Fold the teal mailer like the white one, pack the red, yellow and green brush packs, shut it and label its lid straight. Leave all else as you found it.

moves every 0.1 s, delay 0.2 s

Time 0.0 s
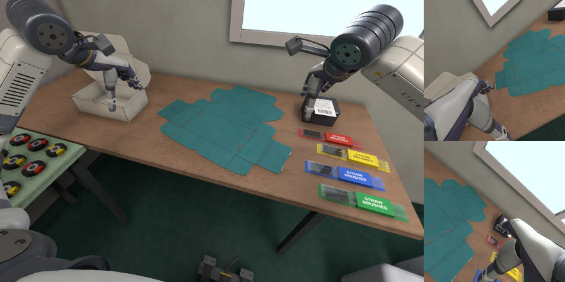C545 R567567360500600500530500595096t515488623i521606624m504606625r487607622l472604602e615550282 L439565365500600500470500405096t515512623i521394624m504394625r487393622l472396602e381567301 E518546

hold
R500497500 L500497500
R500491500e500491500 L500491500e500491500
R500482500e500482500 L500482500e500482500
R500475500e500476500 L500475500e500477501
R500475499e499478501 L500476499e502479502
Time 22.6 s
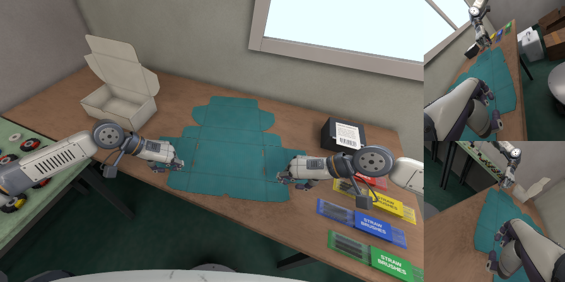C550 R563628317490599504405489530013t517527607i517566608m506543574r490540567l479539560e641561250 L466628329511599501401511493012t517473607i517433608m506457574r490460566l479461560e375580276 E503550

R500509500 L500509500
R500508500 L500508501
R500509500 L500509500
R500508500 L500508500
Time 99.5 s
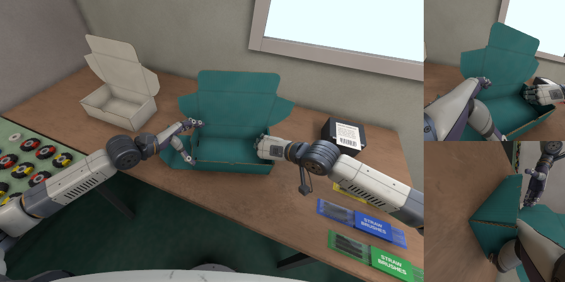C550 R549629355508567574400503508005t510529623i523548625m504549624r488548622l473548609e628588263 L490609346581558499484522404096t515523618i521384618m504384620r485380613l472385594e383597270 E503550

R501501501t501515496i497491496m500497499
Rt501517495i497490495 L501500500
Rt502518494i497489495m501496498
L499501500501501501500t501494503i500507505m500508505r500507504l500512508
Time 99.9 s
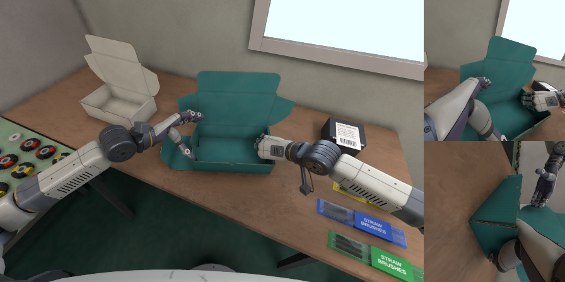C550 R549629355507566574400503507005t510529623i522549625m504549624r488548622l473548609e628587263 L490601346581558500484522404096t514523618i521384618m504384620r487383616l472387596e383595272 E503550

R499501503501499500500t502518495r500497498 L492500501504504503500t501488506i500512507m500512506r500512506l500516510
R496501505501498500500 L486499501507508505500t500487506i500515506m500513504r500512505l500513508
R495501505502497501500 L483499502508510506500t500487503i500515503m500512501r500511502l500511505
R495501505 L482499502508510507500t500488502m500513500r500513500l500511503
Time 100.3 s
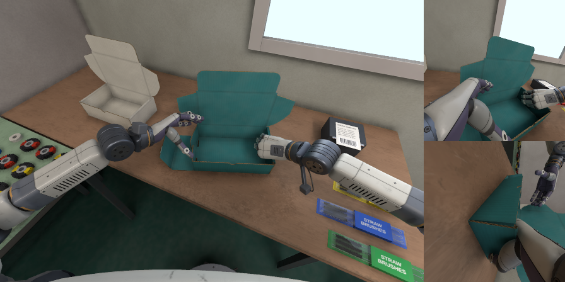C550 R549629356507567574400504506005t509529623i519548625m505549624r487548621l473548609e628587263 L488601346579561499479525405096t515515622i521392623m504393625r487392620l472402606e381593272 E503550

R495501505501498500500 L482499502508509507500t500493500i500512500m500513500r500512500l501511502
R495501505501498500500t501518494m500497498r501497499 L482499502508509507500t500499500i500512500m500513500r500513500l500512500
R495501506501498500500 L483499501508510507500t500499500i500512500m500512500r500513500l500511500
R495501505501498500500 L483499501508510506500t500488500i500512500m500512500r500512500l500511500
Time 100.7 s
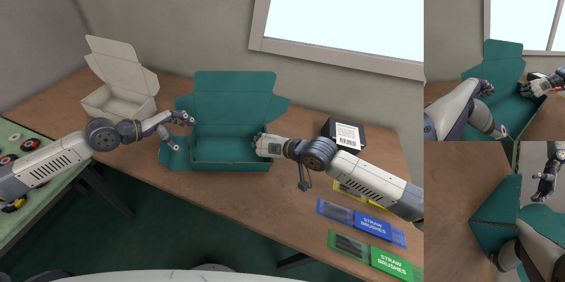C550 R547629358504566575400503502005t509529623i519548625m505549624r487548621l473548609e627587266 L480601346573569496463533413077t515502624i521410625m504410625r487408621l473416609e375582273 E503550

R495501505501498500500 L483499501508510506500i500512500m500512500r500512500l500505500
R495501505501498500500 L483499501509510507500t500489500i500512500m500512500r500512500l500503500
R495501505501498500500 L484499501509510507500t500489500i500505500m500505500r500505500
R496501505501498500500 L483500501508510506500t500488500i500504500m500504500r500505500
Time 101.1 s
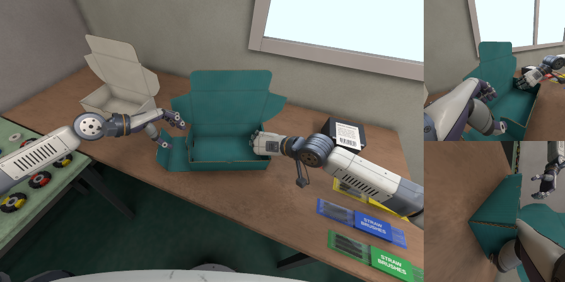C550 R545629360502566575400503499005t509529623i519548625m505549624r487549622l473548609e626587268 L472600346565576494448538424051t515492624i521425625m504425625r487424621l472428609e372579272 E503550

R495501506501498500500t500517494 L482501500508510507500t500488500l500501500
R495501506501498500500 L481503501509510507500t500498500i500503500
R495501506502498500500 L480506501510511508500t500492498i500506498m500504499
R494501506502498500500 L480508501510512508500t500496499i500502499m500501500
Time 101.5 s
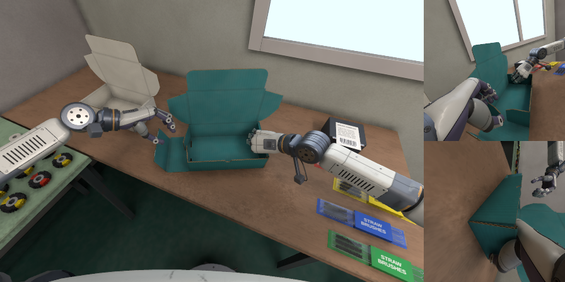C550 R542629362499567575400503496005t508529623i519548625m505549624r487549622l473548609e624587271 L464601347556583495434541438032t515478625i521431625m504431625r487431621l472429609e372578270 E503550

R494501506501497500500 L479509501510512508500t501490498i500504499m500501499
R494501507 L480509501510512508500t500500501i500499501m500499501
R494501507501498500500 L479509501510512509500t500495499i500501500m500501500e498495500
R494501506501497500500 L480509501510512508500t499504501i500496501m500499501
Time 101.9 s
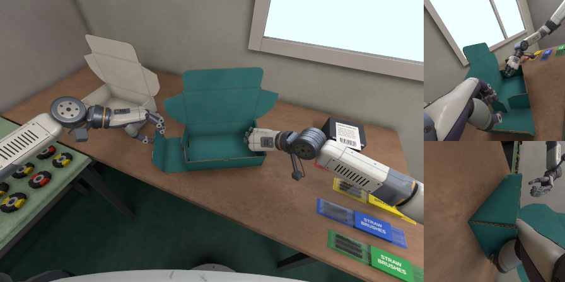C550 R540629364496567575400503492005t508529622i519548625m505549624r487548621l473548609e623587274 L455604347546589499420541456022t516471623i521436624m504433624r487431621l472429609e371578270 E503550

R495501506 L480509501509511508500
R495501505502498500500t499517495i501489495l499500500 L482510501508510507500
R497501503t499514496i501491496m500498499 L490512500505506504500
Rt499516496i501490496m500497499 L497513500
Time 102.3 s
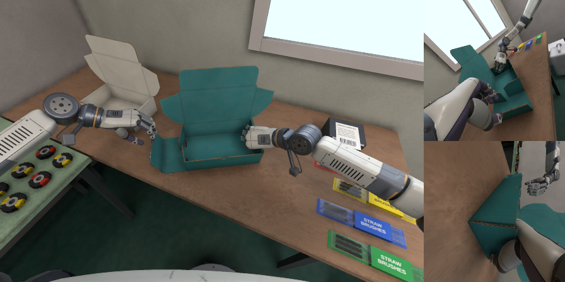C550 R537629366494566574401503489005t508529622i519548625m505549624r487548621l473548609e621587277 L446608347535593506410535476027t515474624i521432625m504432625r487431621l472429609e371577270 E503550

Rt499518495 L500509500
Ri500491496l501500500
Ri499492496
hold
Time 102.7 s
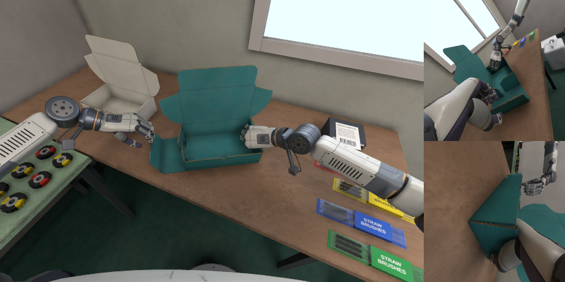C550 R537629367493566575401503488005t508529623i521548625m505549624r487548622l472548609e620587278 L444612347533594507408534481028t515475624i521432625m504432625r487431621l472429609e371578269 E503550

hold
hold
hold
L500499500
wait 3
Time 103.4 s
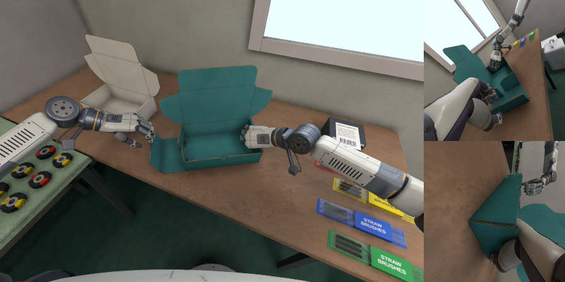C550 R537629367493566575401503488005t508529623i521548625m505549624r487548622l473549609e620587278 L445612347533594507408534480028t515475624i521432625m504432625r487431621l472429609e371578269 E503550

Rt499512497i499495498 L503508500t500495500i500505500m500505500r500505500l500505500
R500501501500500500500t500504499i500498499m500499499r500499500 L507515500500499501500
R500501501494500499500t500499500i500501500m500501500r500501500l500501500 L509519500i500505500m500506500r500505500l500505500
R499499501488501498500t500497500i500504500m500504500r500504500l500502500 L508518500500500501500t500496500i500505500m500506500r500505500l500506500
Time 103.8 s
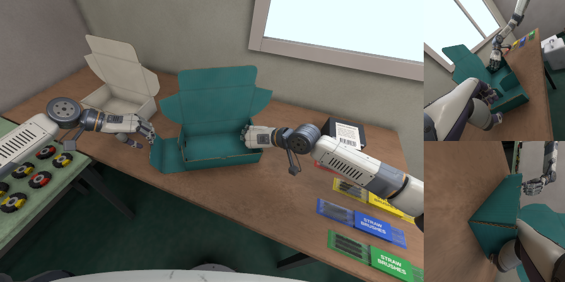C550 R537629367493566575401503488005t509529623i521549625m505549624r487549622l473548609e620587278 L445614347533594507408534480023t515472624i521434626m504435626r487434622l472432609e371578269 E503550

R499497502485501497500t500495500i500507500m500507500r501503499l499506500 L508518500500500501500i500505500m500506500r500505500l500506500
R499498502483501497500t503483500i501528501m500523501r499527501l499523501 L507516500t500497500i500506500m500506500r500505500l500506500
R499498501483500497500t506470499i500535500m500527501r499531501l500529502 L504510499t500496500i500506500m500506500r500505500l501506500
R499498501483500497500t505470500i499532500m500536500r500535500l500538497 Lt500496500i500506500m500506500r500505500l501506500
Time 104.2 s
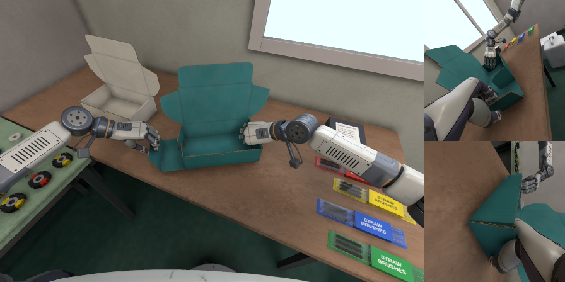C550 R537629367496579562401505488017t509524623i522555625m505555624r488553621l473553609e618585282 L449622347532595507408532480011t515468624i521441626m504442626r487440622l472439610e373582270 E503550

R500499501483501497500t503484500i499521499m500525500l500522497 L500500500t500496500i500506499m500505499r500505500l500505500
R499500501484501497500t501499501r501514499l501512497 Lt500496500r500505500
R500504501490500498500i500504500m499504500l501504499 Lt500496499r500507500l500505500
R500509501l500504499 Lt501489496i500504498m500503498
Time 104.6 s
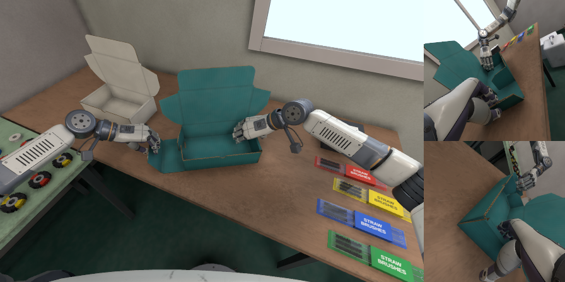C550 R537629366500592540401506487086t515493624i521594625m505594625r487592622l472592608e613582290 L450623347532595507408532480001t515465625i521448625m504448626r487446622l472446610e374583270 E503550

R500512500 Lt502482493i499508497m500505497r501504498
R500511500 L501499500499500502500t502481493r501505498l501502499
R501512500 L506493501498500507500t502481493l501502499
L512486503496499513500r501504498
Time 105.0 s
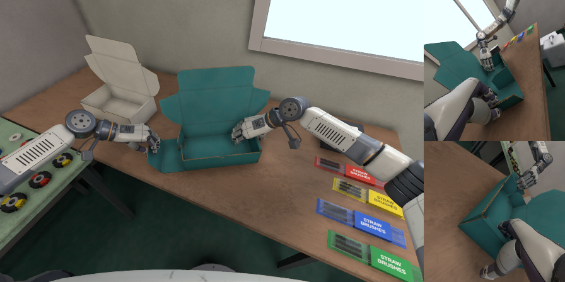C550 R537631367500594535401505487084t515497625i520596625m504596625r488597622l472597606e610583293 L449623347531595507407532480000t515464624i521451624m504449625r487449622l472449610e374583270 E503550

R501511501500501497500 L515483504495499517500m501504499r501505498
Ri502502500 L517482504496499518500
L520481505496499517500r501504498
L523480505496499516500r501505498
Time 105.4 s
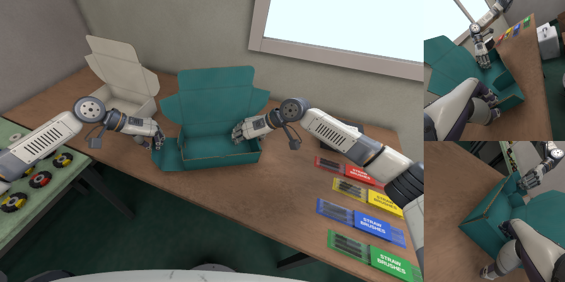C550 R536631367499594535401504487084t515497625i520595625m504596625r488597622l472597606e610583293 L454618348512599503403512479000t514464624i520451624m504450625r487449622l472449610e376580278 E503550

Ri503502500 L527480506497499510500m500503499
L529483506m500502499r501504498e519495526
L531488506500499500500r501505498
Ri503503500 L528493506i500504498
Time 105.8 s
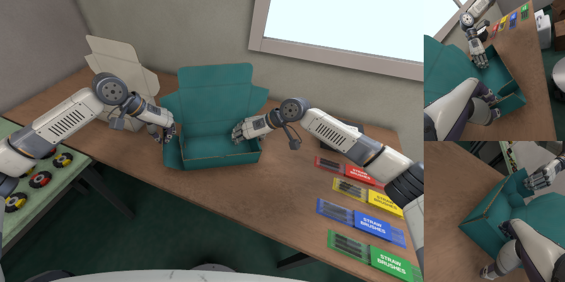C550 R536631367499594535401504487084t515497625i520595625m504596625r488597622l472597606e610583293 L463609349493600498403493479000t514465625i520452624m504450625r487450623l472448610e384578292 E503550

L507500503m500501499r501504498
L484507500i500503499r501505498l501506498
Ri503503499 L471513498500499499500t503479493
L471515498
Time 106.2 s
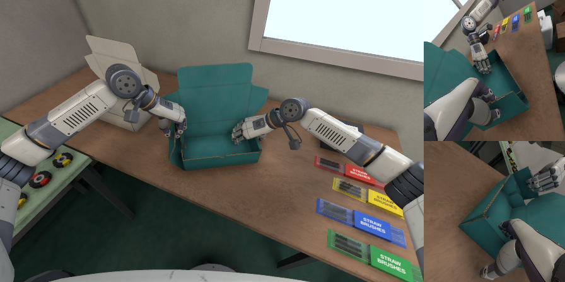C550 R536631367499594535401504487084t515497625i520596626m504596625r488597622l472597606e610583293 L469606350492600499403492479000t514466625i520452624m504450625r487450623l472446611e389577299 E503550

L482510499i500504498r502506497l500505498
Ri504503500 L494504501t503479492
L499502502
Lt503480493m500501500r501505498
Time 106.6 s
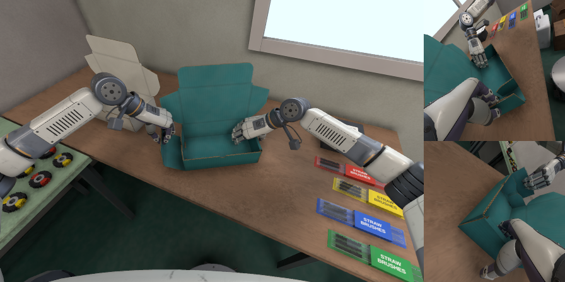C550 R537631367499594535401504487084t515497625i521596625m504596625r488597622l472597606e611583293 L461610349493600499402493479000t514465624i521452624m504450625r487450623l471449610e384577292 E503550

hold
Ri503503500 Lt502485495i500503499r501504498l500502500
Lt501495499i500501500r501501499l500501500
Lt500501500i500499500m500499500r500499500l500499500
Lt500503500i500497500m500496500r500497500l500497500
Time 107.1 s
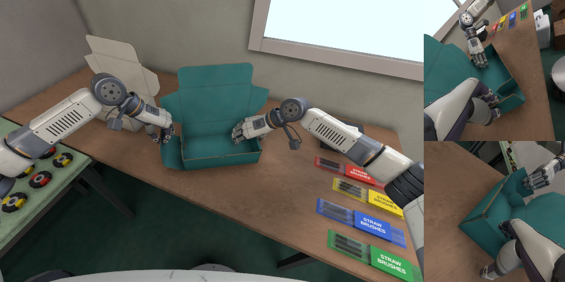C550 R537631367499594535401504487084t515497625i521596625m504596625r488597622l472597606e611583293 L460611349493600499402493479000t515465625i521452624m504450625r487450622l471449610e383577292 E503550

Lt500504500i500494500m500494500r500496500l500495500
Lt500515499i500484501m500484500r500483500l499480500
Lt500524499i500474501m500473500r499471500l500470499
Lt500521499i500472501m500478500r501476499l500475499
